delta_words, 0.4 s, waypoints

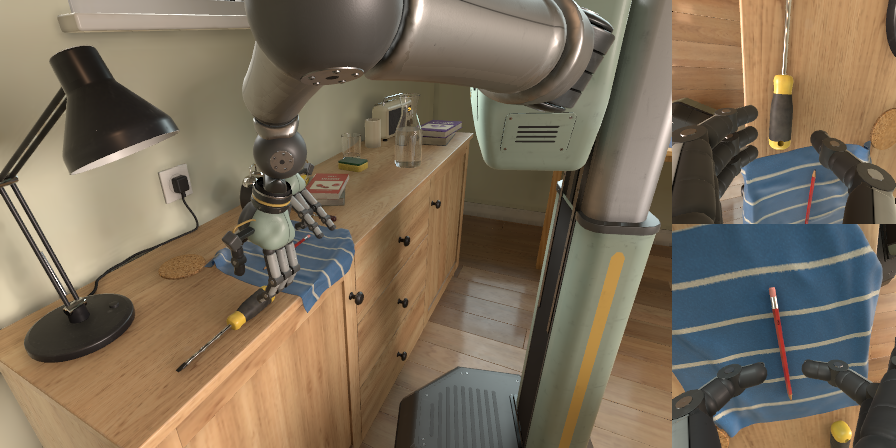R -126 386 810, 5 100 -4, 82 -7 -57, 30, tips 0 -24 129, 23 101 130, 0 24 131, -23 102 129. L -159 365 573, -30 95 8, -81 -30 51, 53, tips 0 36 145, 23 -34 146, 0 -34 147, -23 -34 146. Base. Camera 667, -2 43 90, 100 6 0

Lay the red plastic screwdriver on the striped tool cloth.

R right 23 up 10 away 50 cw 27 open 1t500499500i500501499m500500500r500500500 L right 0 tipaway 0 close 1t500500500i500501500m500500500 B500500500
